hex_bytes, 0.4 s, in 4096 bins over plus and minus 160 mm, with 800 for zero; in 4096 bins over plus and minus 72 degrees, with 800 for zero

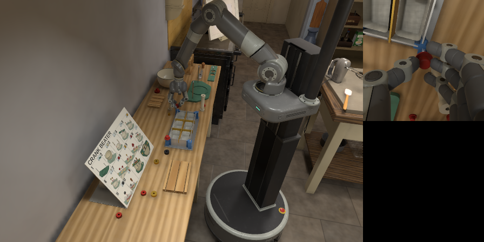R -17 938 1413, -5 100 0, -100 -5 -5, 16, tips 0 -18 175, 30 13 177, 0 21 179, -30 12 176. Base. Camera 1036, 1 61 79, 100 -1 0

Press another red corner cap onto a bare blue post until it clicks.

8857E684D800800800FDE800800800800800800800800800800800800800800800
